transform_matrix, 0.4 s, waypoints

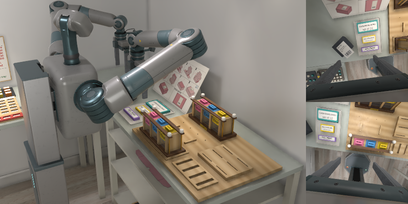R 376 58 290, 0 1 -100, 1 -100 -1, 128. L 455 445 269, 0 0 -100, 0 -100 0, 128. Base. Camera -305 -1423 1040, 41 80 -45, 89 -46 -1
right matrix: 1.000 0.006 -0.001 0.376 0.006 -1.000 0.007 0.058 -0.001 -0.007 -1.000 0.290; gripper: 0.128
left matrix: 1.000 0.001 -0.001 0.455 0.001 -1.000 -0.002 0.445 -0.001 0.002 -1.000 0.269; gripper: 0.128
base: 0.000 0.000 0.000

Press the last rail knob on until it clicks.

done
